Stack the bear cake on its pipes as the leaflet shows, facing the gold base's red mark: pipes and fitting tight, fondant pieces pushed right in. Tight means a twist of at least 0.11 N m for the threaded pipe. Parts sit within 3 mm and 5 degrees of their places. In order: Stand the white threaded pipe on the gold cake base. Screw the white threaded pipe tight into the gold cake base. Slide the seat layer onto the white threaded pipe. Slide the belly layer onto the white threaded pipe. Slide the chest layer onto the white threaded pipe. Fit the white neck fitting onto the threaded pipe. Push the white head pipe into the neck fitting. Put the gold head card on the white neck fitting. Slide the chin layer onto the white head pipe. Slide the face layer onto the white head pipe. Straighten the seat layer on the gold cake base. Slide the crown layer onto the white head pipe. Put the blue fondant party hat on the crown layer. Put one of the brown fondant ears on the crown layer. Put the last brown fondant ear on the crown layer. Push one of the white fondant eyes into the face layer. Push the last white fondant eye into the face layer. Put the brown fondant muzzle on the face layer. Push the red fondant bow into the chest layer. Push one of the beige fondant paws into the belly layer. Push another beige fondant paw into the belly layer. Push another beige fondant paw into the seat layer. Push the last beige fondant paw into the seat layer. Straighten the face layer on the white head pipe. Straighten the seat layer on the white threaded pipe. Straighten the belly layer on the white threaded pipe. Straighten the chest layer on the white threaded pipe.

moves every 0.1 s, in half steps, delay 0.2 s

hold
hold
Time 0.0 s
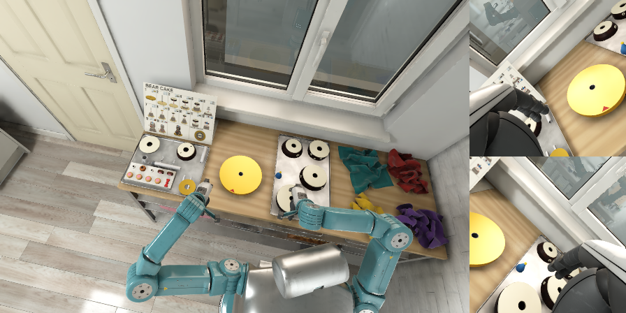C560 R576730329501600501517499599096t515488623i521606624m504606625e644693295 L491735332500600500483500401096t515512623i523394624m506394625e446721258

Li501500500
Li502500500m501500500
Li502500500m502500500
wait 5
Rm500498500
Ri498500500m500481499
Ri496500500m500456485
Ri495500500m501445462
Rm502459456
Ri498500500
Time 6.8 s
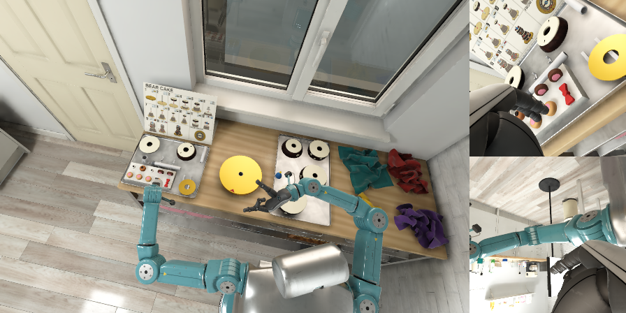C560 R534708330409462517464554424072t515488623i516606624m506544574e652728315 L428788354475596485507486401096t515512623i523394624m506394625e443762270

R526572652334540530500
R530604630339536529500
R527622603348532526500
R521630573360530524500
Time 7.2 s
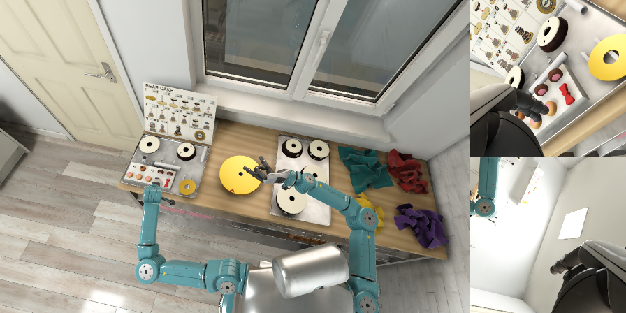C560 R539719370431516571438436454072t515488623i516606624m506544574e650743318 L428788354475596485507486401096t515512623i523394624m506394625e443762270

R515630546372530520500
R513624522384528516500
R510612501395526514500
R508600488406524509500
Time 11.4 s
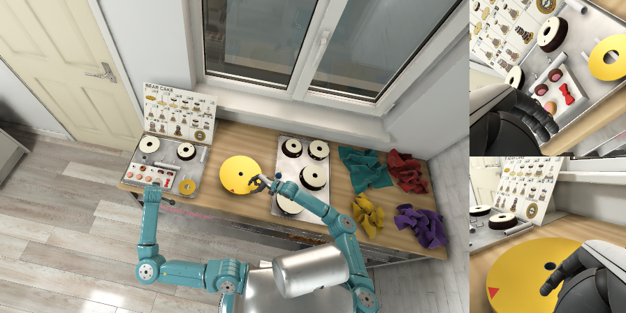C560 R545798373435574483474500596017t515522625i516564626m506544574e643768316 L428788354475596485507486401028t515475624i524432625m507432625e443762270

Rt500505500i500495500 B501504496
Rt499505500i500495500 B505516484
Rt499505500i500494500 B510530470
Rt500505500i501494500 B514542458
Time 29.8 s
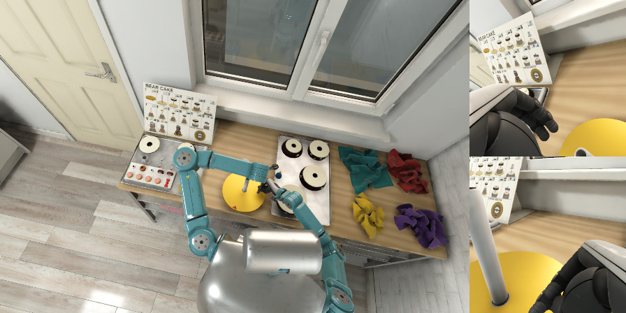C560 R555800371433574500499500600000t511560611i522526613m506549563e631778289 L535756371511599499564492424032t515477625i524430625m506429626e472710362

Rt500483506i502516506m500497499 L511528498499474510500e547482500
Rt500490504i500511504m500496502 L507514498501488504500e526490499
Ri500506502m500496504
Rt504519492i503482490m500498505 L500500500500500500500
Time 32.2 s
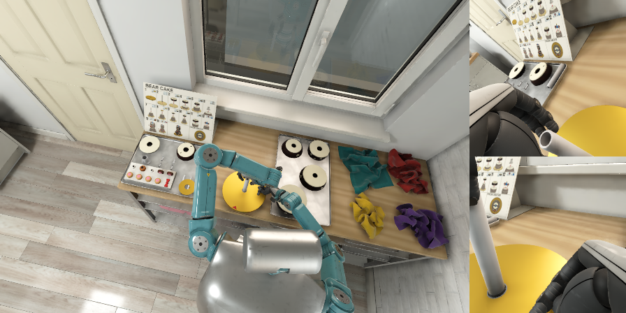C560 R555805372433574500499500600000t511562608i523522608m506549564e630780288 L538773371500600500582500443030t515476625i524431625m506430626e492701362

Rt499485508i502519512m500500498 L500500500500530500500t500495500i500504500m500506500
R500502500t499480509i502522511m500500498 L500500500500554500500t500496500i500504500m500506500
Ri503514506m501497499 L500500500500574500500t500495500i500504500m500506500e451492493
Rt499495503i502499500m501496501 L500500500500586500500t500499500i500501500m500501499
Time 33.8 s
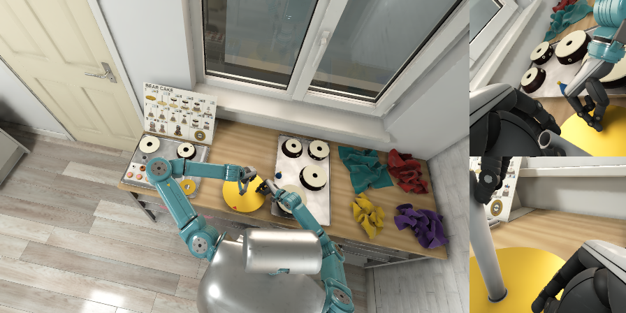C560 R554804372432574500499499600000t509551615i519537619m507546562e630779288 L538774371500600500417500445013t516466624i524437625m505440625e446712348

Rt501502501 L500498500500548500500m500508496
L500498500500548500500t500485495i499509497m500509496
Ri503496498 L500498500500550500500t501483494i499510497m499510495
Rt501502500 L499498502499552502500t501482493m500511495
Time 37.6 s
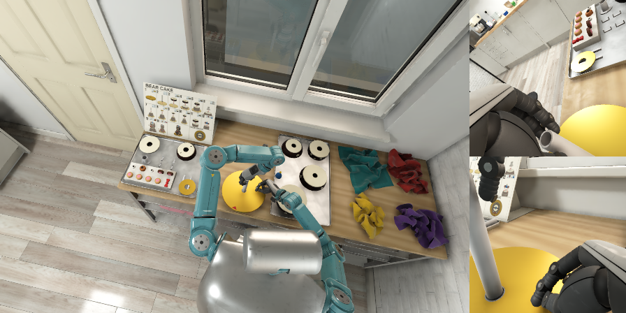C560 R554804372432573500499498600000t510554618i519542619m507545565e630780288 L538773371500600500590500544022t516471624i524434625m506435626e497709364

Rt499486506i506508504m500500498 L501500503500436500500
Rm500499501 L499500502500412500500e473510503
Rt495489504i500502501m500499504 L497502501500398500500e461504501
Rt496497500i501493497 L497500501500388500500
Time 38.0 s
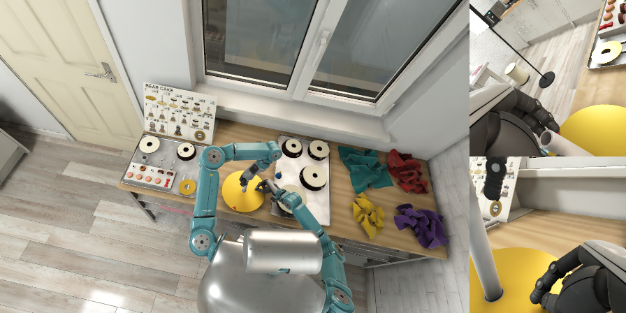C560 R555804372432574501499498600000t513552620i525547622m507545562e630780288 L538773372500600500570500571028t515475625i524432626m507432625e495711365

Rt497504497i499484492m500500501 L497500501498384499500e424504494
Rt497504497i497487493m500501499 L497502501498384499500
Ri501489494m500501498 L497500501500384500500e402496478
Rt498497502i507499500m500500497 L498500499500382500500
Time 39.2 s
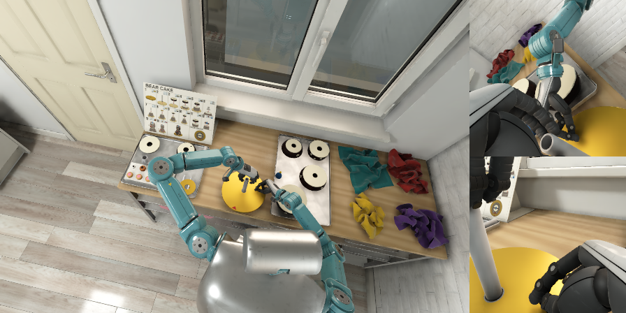C560 R555804372432574500499499600000t513553619i523543621m507544565e630779288 L538773371500600500400500496025t516473624i524433625m507432625e447712349

Rt499501500i504491496m500500498 Lt500503501m500503501
Rt499499501i507499500m500500497 Li500505500m500504500
Rt500504498i506491495m500500498 Li500505500m500504500
Lt500501500i500505500m500505500
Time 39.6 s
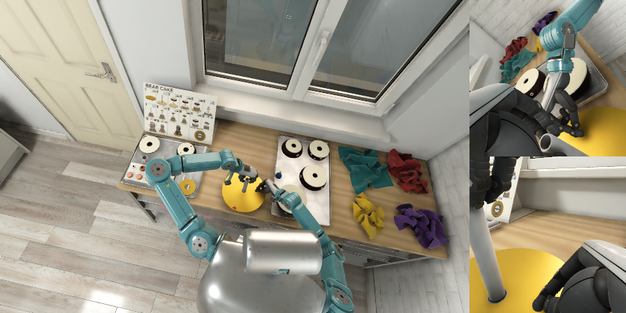C560 R554804372432573500499498600000t509552618i519541620m507545563e630779288 L537773371500600500400500490020t515472624i524437625m507435625e446713349

Ri503490495m500500501 Li500505500m500504500
Lt500494499i500502499m500501499
Rt500503499i505493496 L499502502t501487497i499505498m499504498
Rt500503500i505493495 Lt501480494i498509496m499507496
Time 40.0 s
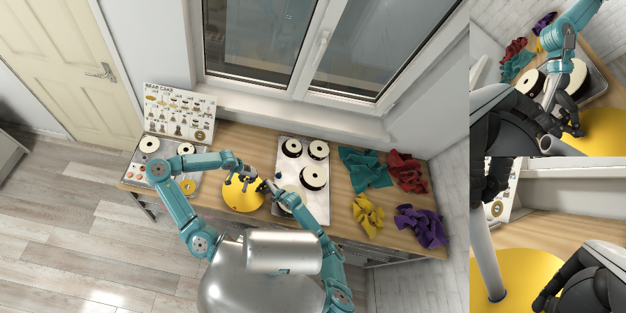C560 R554804372432573500499498600000t509553617i519538620m507545562e630779288 L538773371500600500400500490019t515473625i524441626m507439626e446713349

Lt502481494i498510496m499509496
Ri505494495 Li498511496m500510496
Rt500503500 L499500502500510500500t501488496i498508497m500507497
L499502504499530502500t501489497m500506498
Ri505494497 L499502504499550502500t501486496i498509497m500507497
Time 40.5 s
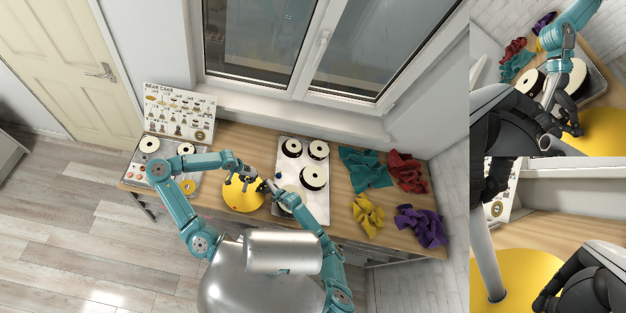C560 R554804372432573500499498600000t509553618i519538618m507545563e630779288 L538773371500600500400500490013t515468624i524442625m506439625e446713349

Rt499498502i507502502m500501498 L501502503500562500500t501484495i498511497m500508497
Rt498491505i506508505 L501502503500570500500t501482494i498512496m499509496e540504529
Rt498488505i506509505m500499500 L501502504500578500500
Rt497487505m500498503 L501502504500588500500
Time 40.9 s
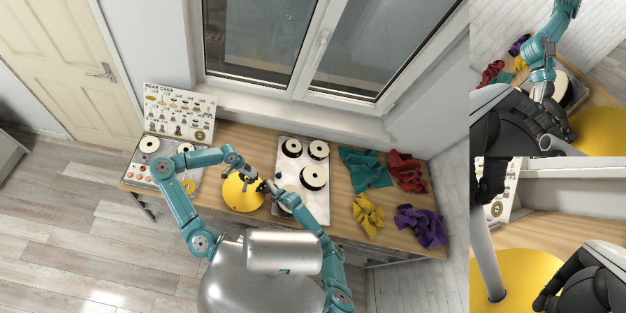C560 R554804372432573500499498600000t509553618i519540619m507546562e630779288 L538773371500600500403500522013t516468624i524441625m507439625e450715352

Ri500504501m500498504 L501502504500594500500e578504538
Rm500499504 L503502503500598500500
Rm500499504 L503502503502600501500e587496529
L503502503502600501500
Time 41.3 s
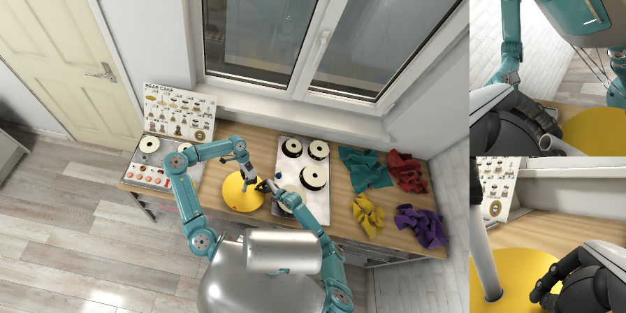C560 R555804372433574501499498600000t513552620i525548624m507545564e630779288 L537773371500600499435500576012t516468624i525442625m506440624e463716359

Rm500500502 L503500503502598501500
Rt496489504 L506502502502598501500e578500513
L506502502502600501500
Rm500500501 L506500502502600501500e566476500
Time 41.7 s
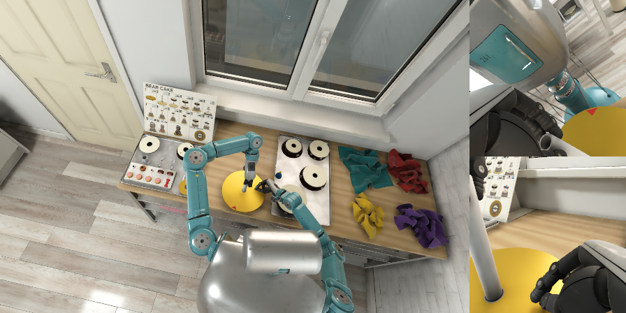C560 R555804372432574501499498600000t513552620i524548623m506544567e630779288 L537773371500600499502501600012t516468624i525442625m506441624e480717365

Rt496496501i500494498 L506500502502596501500e553468495
Rt497504498i498485493m500500499 L504500499502588501500e539466493
Rt497507496i499484492m500500497 L504500501500572500500e528470493
Ri502486493 L504500501500550500500t498483494m500507497
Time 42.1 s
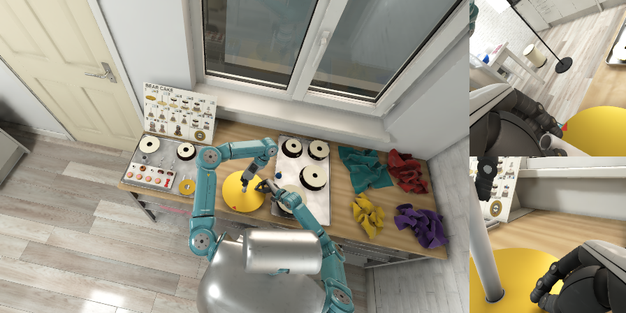C560 R555804372432574500499499600000t513551621i525546623m506544568e630779288 L538773371500600500573500568012t517468624i525441626m506440624e495712365

R506520500497502497500t500500499i508496498m500500497 L504500501502524501500
R506520500t499492503i507504502m500500497 L502500501
Rt498490504i506508504
Rt497496501i503501501m500500501
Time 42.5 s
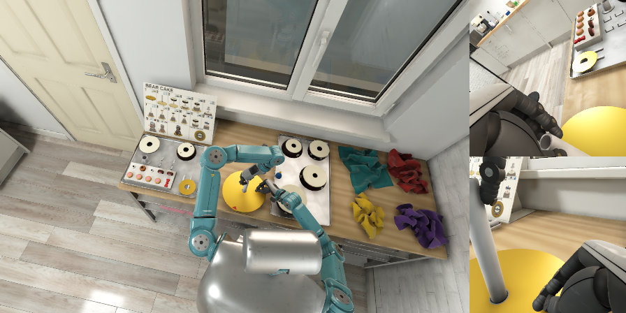C560 R554803372432574500499498600000t509551620i519541621m506544565e630779288 L538773371500600499590501544012t516468624i525442626m506440624e497709364

Rt497504498i501495498 Lt499490497i498506498m500504498
Rt497507496i498485492m500500501 Lt500499500i500501500m500501500
Ri499487493m500500499 Lt500501500i500499500m500499500
Rm500501498 Lt500501500i500499500m500498500
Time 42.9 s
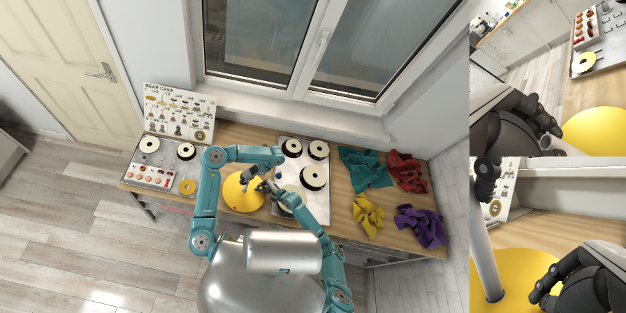C560 R555804372433574501499499600000t513551620i525545623m506544564e630780288 L538773371500600499590501544012t516468624i525441626m506440625e497709364

Rt499503499m500501498 Lt500501500i500498500m500498500
Rt499496502i508501502m500501497 Lt500502500i500497500m500497500
Rt499500500i507499501m500500499 Lt500502500
Rt500506497i506488494
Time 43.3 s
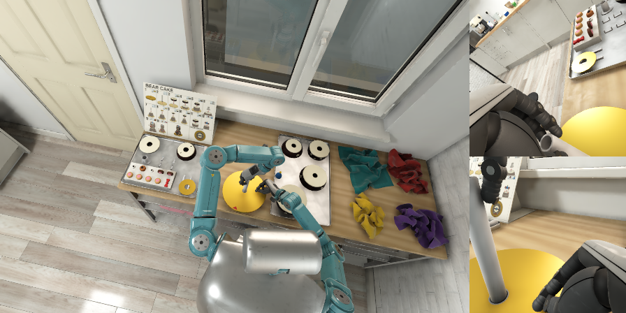C560 R554804372432574501499498600000t509552619i519540621m506545563e630780288 L538773371500600500590500544017t517471624i525439626m506438625e497709364

Ri501488493 Lt499500500i500496500m500499500
Rt497504499i501491495m500500501 Li499497499
Rt499505498i506491494 L501502503500490500500t499502500i499495499m501496500
Rt500506499 L501502503500464500500i499497500e494500500
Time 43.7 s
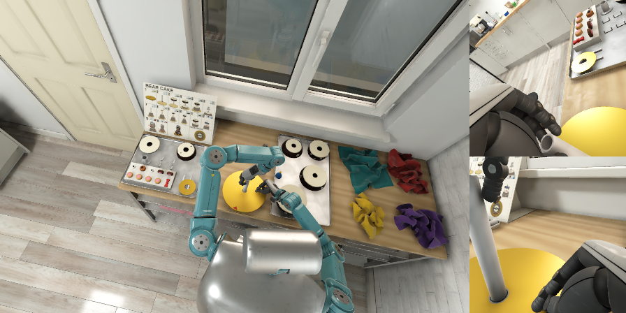C560 R554804372432574501499498600000t509553618i519538620m506545562e630780288 L538773371500600500590500544022t516472624i525435626m506436625e497709364

Rt499500502i507502500m500500498 L499502502500436500500t499502500
Rt499492505i506509503m500501498 L499500504500412500500e470508502
Rt499489506i506510503m500499500 L499502504500396500500
Rm500498503 L499502504500388500500t500501500e439508499
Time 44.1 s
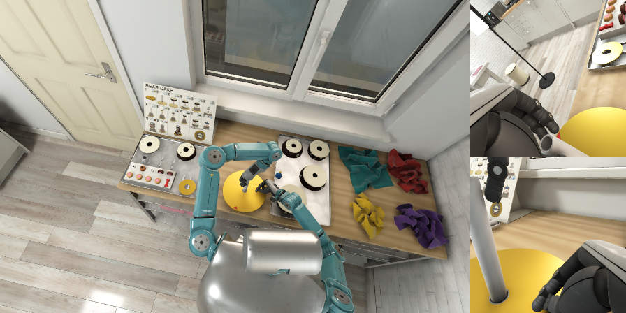C560 R555804372432574501499498600000t510554619i521541621m506546562e630780288 L538773371500600500570500571027t515474624i524432626m507432625e496710364

Ri500504501m500498505 L497500501498384499500e425502495
L497500501501384498500
Rm500499504 L497500501500384500500
L497500501500384500500
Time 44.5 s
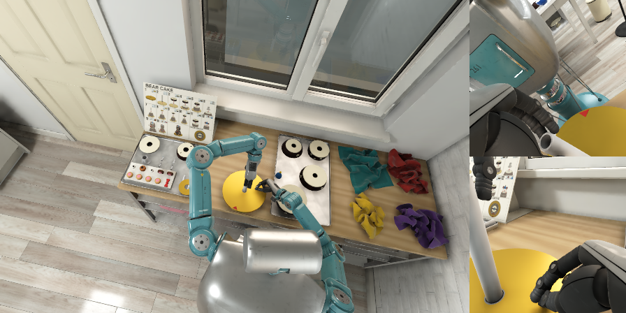C560 R555804372433574501500498600000t513552622i524548623m506545564e630780288 L538773372499600500494500600028t515475624i524432626m507432625e483711364

Rm500499503 L498500499501382498500
Ri501501500 L498500499501382498500e404496453
L498500499499390497500
L499500497499406497500e439500461
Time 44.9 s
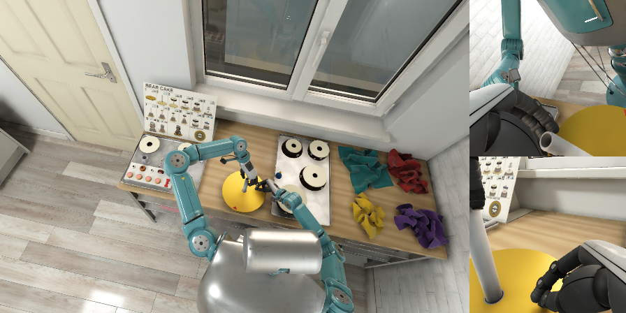C560 R555804372432574501500498600000t513552622i524548623m506544566e630780288 L538773372499600500420499560028t515475624i524432626m507432625e462712358

Ri500501501 L501500498499426497500t500499500i500501500e457508472
Rt494490502 L503500499500448500500t500494499i500504499m500502500e474512484
L502502501500468500500t500499500i500502500m500501500
L499500502t500496500i500505500m500504500
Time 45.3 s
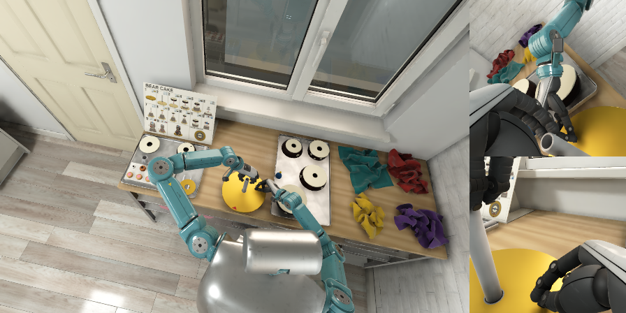C560 R555804372432574501500498600000t514552622i525549623m506544566e630779288 L538773371500600500400500500027t515474624i524432626m507432625e448712350

L499500502498496499500m500504500
Rm500500501 L500500500t500497500i500505500m500504500
L500502500500500500500t500501500i500505500m500504500
Li500505500m500504500
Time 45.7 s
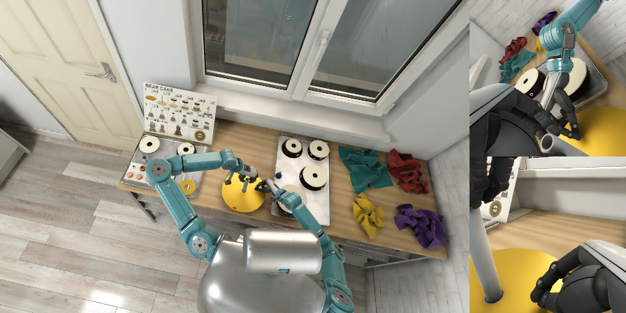C560 R555804372432574501500498600000t514551622i525548623m506544567e630780288 L538773371500600499400500490019t515471624i524437625m507436625e446713349

Li500502500m500504500
Li500500499m500504500
Rt494490502 Lt500496500i499503499m500501500
L499500502t501488497i499507498m499504498
Lt502481494i498511497m499507496
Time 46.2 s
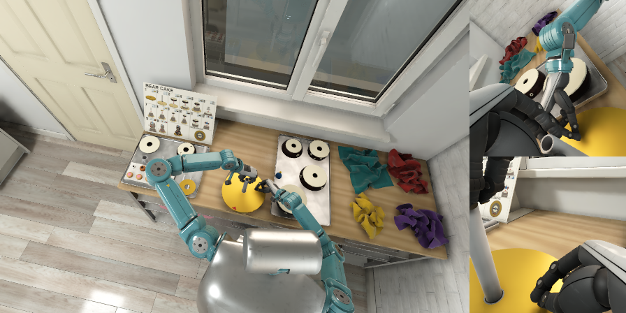C560 R555804372432574501499498600000t514551622i524548623m506544567e630780288 L538773371500600500400500490017t515472624i524440625m507440625e446713349

Rt495497500i502496499m500500501 Lt502480493i498511496m499509495
Rt496504497i501492497m500500499 L501502503500510500500i498512496m500509496
Rt496507495i498485493m500500498 L501502503500530500500
Ri498487493m500500497 L499500502500550500500t502481494
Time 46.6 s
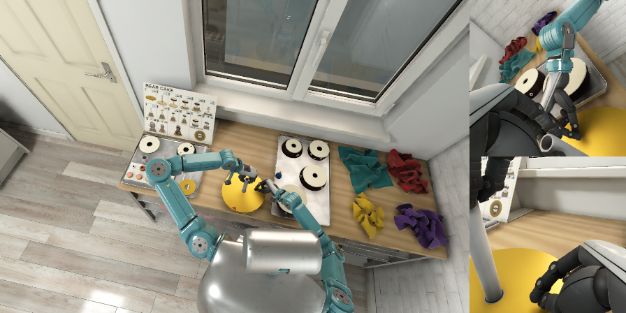C560 R554804372432574501499499600000t514551621i526546622m506544568e630780288 L537773371500600499400500491012t515469624i524442625m506441624e446713349

Rm500500497 L499502502500562500500
Rt498499500i507498499m500500497 L501502503499570502500
Rt499492503i507505503 L501502504499578502500e554502534
Rt498489504i506507504m500501498 L501502504500586500500
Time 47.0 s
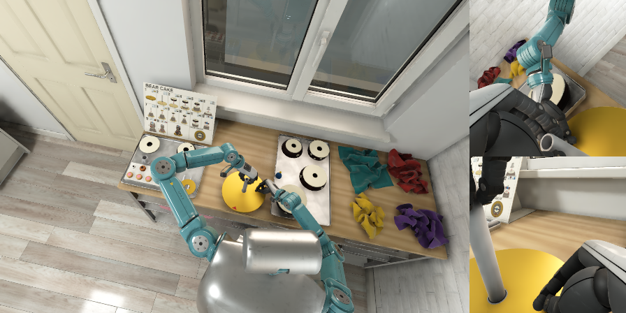C560 R554804372432574501499498600000t509553618i519542620m506544565e630780288 L538773371500600499406500535012t515469624i525442626m506441625e452716354

Rt496491503i502505503m500500501 L501502503502594501500
Rt496499501i501496499m500500502 L501502503502598501500e582500533
Rt497506497i499484492 L501502503500600500500
Ri498486492m500500499 L501502503500600500500
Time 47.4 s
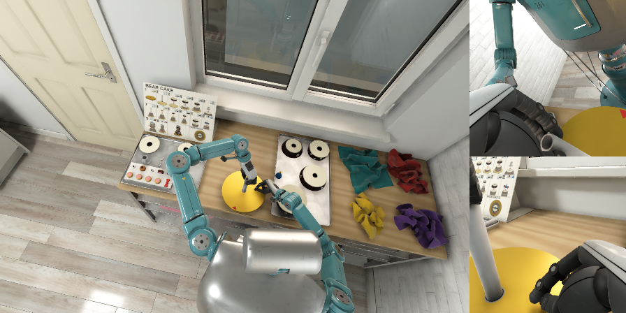C560 R555804372433574501499499600000t513552619i525547624m506545564e630780288 L538773371500600500442500581012t515469624i525442626m507441625e463717360

Ri501488493 L503502503502600501500e583498517
Rt499502498i505490495m500501498 L503502503502598501500
Rt499496502i508502502m500501497 L503502503502598501500e566494506
Rt498489504i506508505 L503502503502598501500i496512495e559478500
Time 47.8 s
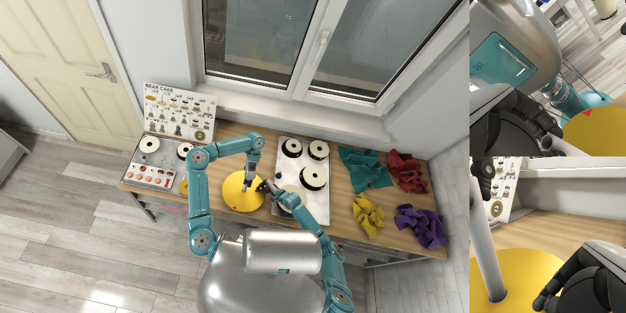C560 R554804372432574501499498600000t509553618i519540620m506545563e630779288 L538773371500600499520501598012t515469624i525442626m507441625e485717365

Rt499495503i507501502m500499501 L502500501502596501500e548470496
Rt497502499i502495498m500499503 L502500501503588499500e536468494
Rt498506497i499485492m500499502 L504500501503572499500e524466492
Ri499487493 L504500501502550501500
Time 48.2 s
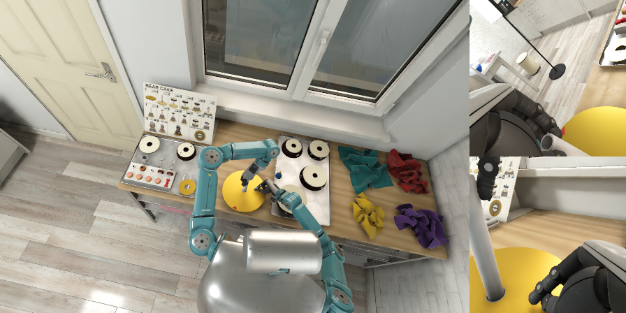C560 R555804372433574501499499600000t512553618i525544623m506545563e630780288 L538773371500600499578500562013t516469624i524441626m506441625e495712365

Rt498504498m500500499 L502500501500524500500
Rt499502500m500501498
Rt499495504i507503501m500501497
Rt499488506i506510503
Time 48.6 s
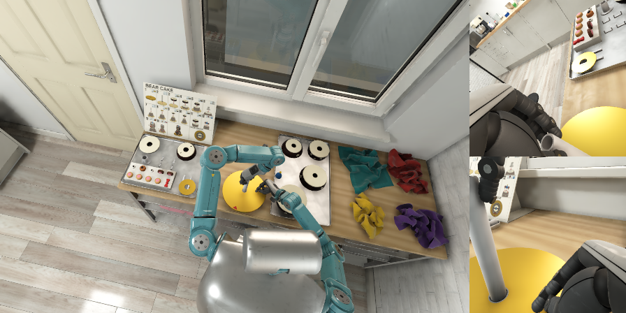C560 R554804372432574501499498600000t509553617i519539621m506545563e630780288 L538773371500600499590501543013t516469624i523441626m506442625e497709364

Rt499491505i506507502m500499502 Lt500489497i499508498m500504499
Rt498498502i504498499m500499504 Lt500499500i500501500m500501500
Rt498505498i500486493 Lt500501500i500499500m500499500
Ri498487493m500500501 L501502503t500502500i499499499m500499499
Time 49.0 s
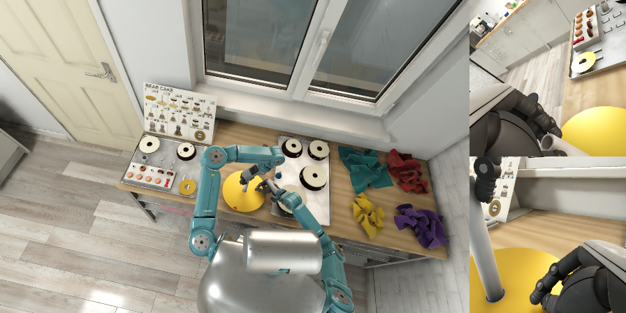C560 R555804372433574501500498600000t512553619i525546623m506545562e630779288 L538773371500600499590501543013t516469624i524441626m507441625e497709364

Rt497498501i503497499m500501497 Li499498499m500498499
Rt498490505i505505502 Lt500502500i499498500m500498500
Rt499488506i505508503m501500499 Lt500503500i500497500m500496500
Ri501507502m500498503 Lt500502500m500498500
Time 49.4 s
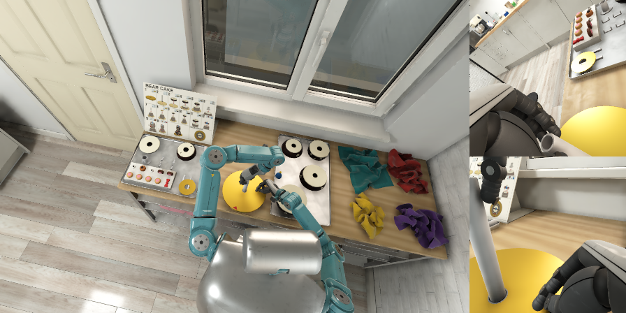C560 R555804372433574501499498600000t510554619i521542621m506546562e630780288 L538773371500600500590500543018t516471624i523438626m507439625e497709364

Rm500498504 Lt500500499i500498500
Rm500498504 Lt500499500i500499500
Rm500499504 L499500502500488500500t500502500i500495500m500496500
L499500502500464500500t499502500i500496499
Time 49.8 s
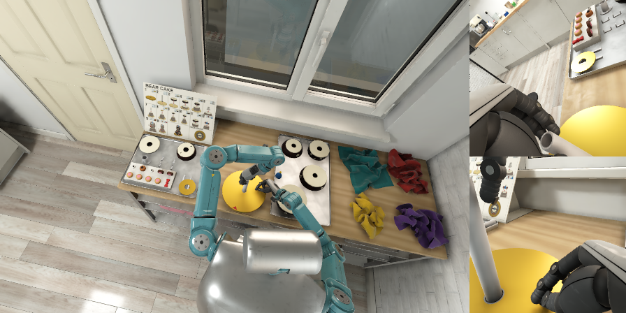C560 R555804372433574501500498600000t512553621i523547623m506545564e630779288 L538773371500600500590500543022t516473624i523435626m507436625e497709364

L499502502500436500500e485504501
L499502502500412500500
Rt495489503i501502501 L497500501500398500500m500499500e457506502
L497502503500388500500
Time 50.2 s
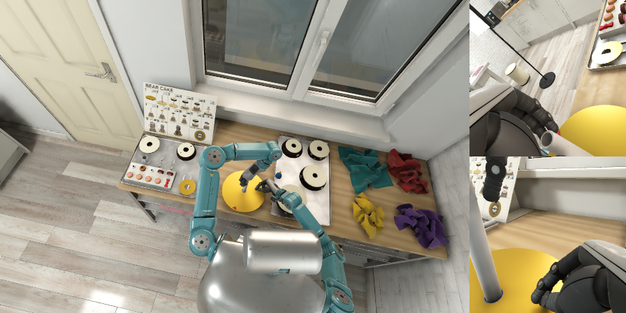C560 R555804372433574501500498600000t513553621i523548623m506544566e630779288 L538773371500600500563500577028t516475624i523431625m507433625e494711365

L497500503500384500500e424502494
L497500501500384500500
Rm500500502 L498500499500384500500e402496478
L497502501498382499500e396510471
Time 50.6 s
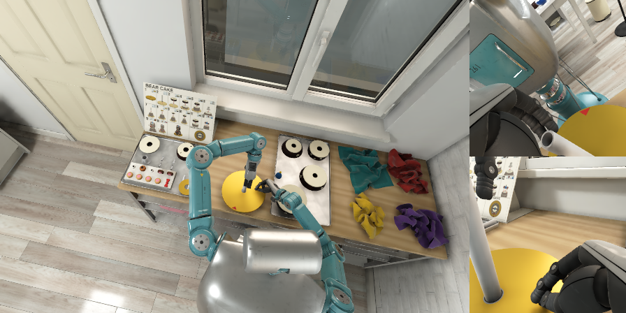C560 R555804372432574501500498600000t513552621i524548623m506544566e630780288 L538773372499600500484499599028t515475624i523431625m507432625e478711363

Ri501502501 L497500501501382498500
L498500499500382500500
Rt495489502 L501498498501390498500e423488453
L501500498499406497500e438492459
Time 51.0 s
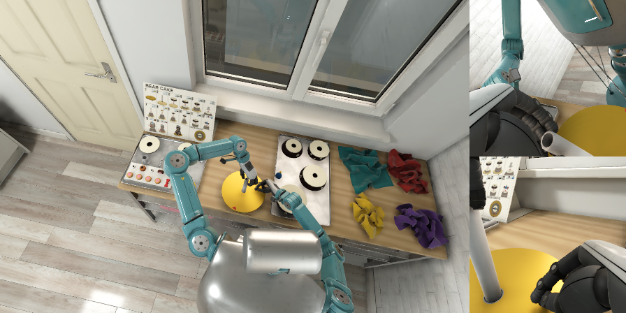C560 R555804372432574501500498600000t513552621i524548623m506544568e630780288 L537773372499600500420499560028t515475624i523431625m507432625e462713358

L501500498499426497500t500498501i500503501m500502501e459506473
Rt495495501i502496499 L502500501498448499500t500497500i500501500m500501500e472514484
Rt496502498i501492496m500500499 L502500501500468500500t499500500m500501500
Rt497506496i499485492m500500497 L502500501500486500500t500495500i500504500m500505500
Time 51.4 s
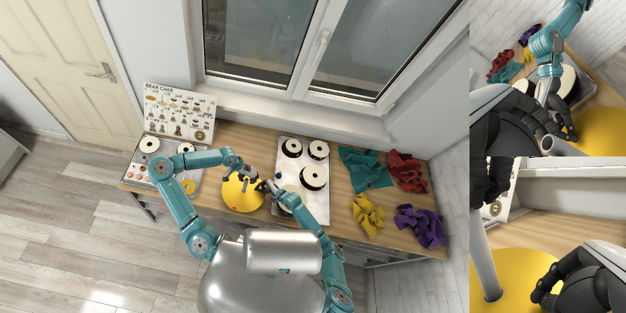C560 R555804372432574501499498600000t513552620i525547623m506544568e630780288 L537773371500600499400500497026t516473624i523433625m507433625e447712349

Rt496505497i498488493 Lt500496500
Rm500500497 L499502502m500505500
Rt499502499i504491496m500500497 Lt500502500i500505500m500505500
Rt499495502i507502502 Li500505500m500505500
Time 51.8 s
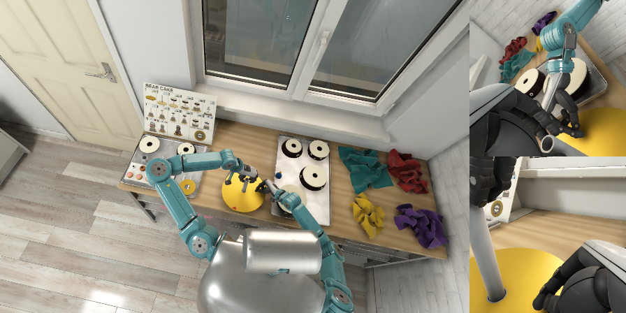C560 R554804372432573501499498600000t509553618i519541620m506545566e630780288 L537773371500600500400500490019t515471624i523436625m507437625e447713349

Rt498489504i506508505m500500497 Li500505500m499500500
Rt499492503i507505503m501500500 Lt500498500i500501500m500502499
Rt497499500i504497499m500500502 Lt501490498i500504499m500505498
Rt497506497i500485493m500500502 Lt501482495i499507497m500509496
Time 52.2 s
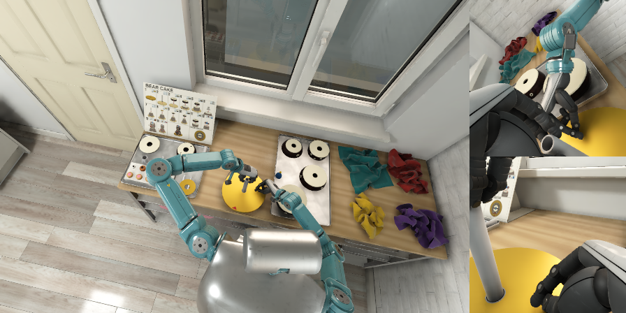C560 R555804372432574501499498600000t512552619i524545623m506545563e630780288 L538773371500600499400500490018t515473624i524440626m506439626e447713349

Ri498487493m499500500 Lt501485495
Ri501488494m500500499 Lt501486496i499507498m499509497
Ri506489494 L500500500500510500500t502486496i499508497m499509496
Rt500505497i506490495m501500499 L499500502500530500500t502484495i498509497m499510496
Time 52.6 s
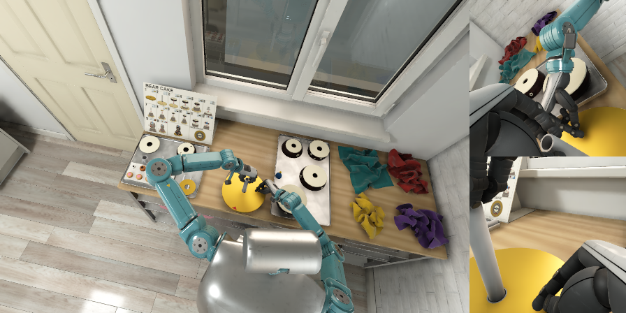C560 R554804372432573501499498600000t509553618i519541621m506545564e630780288 L538773371500600499400500490013t515469624i524441625m507440625e447713349

Rt500505498 L499502502500550500500t502482494i498510496m499511495
L499500502499562502500t501481494m499511495
Rt500505499i506491494 L499500502499570502500
L499502502500580500500
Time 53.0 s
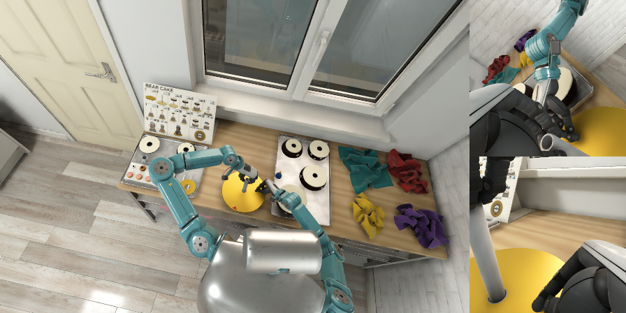C560 R554804372432574501499498600000t509552618i519540621m507545563e630780289 L538773371500600499403500522012t516468624i524441625m506441625e450715352

Rt500505499i506492494 L501502504500588500500e564502536
L501502504500594500500
Rt500503499i504494496m500501499 L501500503500596500500
Rt499496503i507504503m500501497 L501500503500598500500e585504530
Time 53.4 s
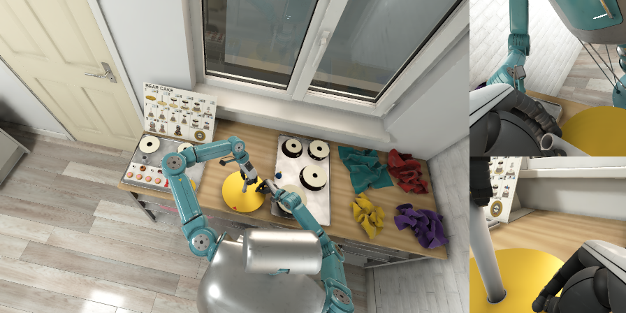C560 R554804372432574501499498600000t509553618i519539619m507545563e630780288 L538773371500600499428500570012t516468624i525441625m505441625e459716358

Rt498489505i506510505 L501500503502600501500
Rt499492504i507505504m500499502 L501500503502600501500e581496516
Rm500498504 L501500503500598500500
Rt496499500i502493497m500499504 L502500501502598501500e568490505
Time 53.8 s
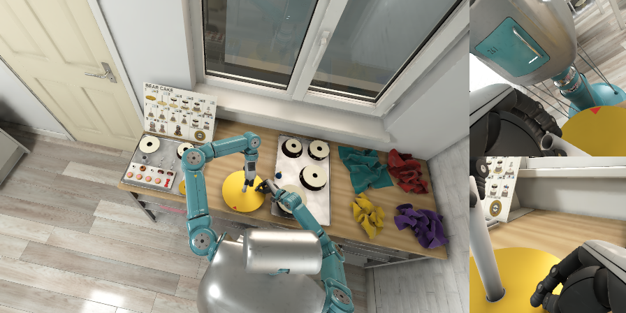C560 R555804372433574501500498600000t512553619i524545623m507546561e630780288 L538773372500600500493500600012t516468624i525441625m505442625e477717364

Rt497506496i498484491 L502500501502598501500e559476500
Rt497503498i497487493m500501499 L502500501502596501500e550470497
Rt496495502i503500499m500500497 L504500501500588500500t499482494i497511496e539464493
Rt497488506i506508503m500501497 L502500501500572500500
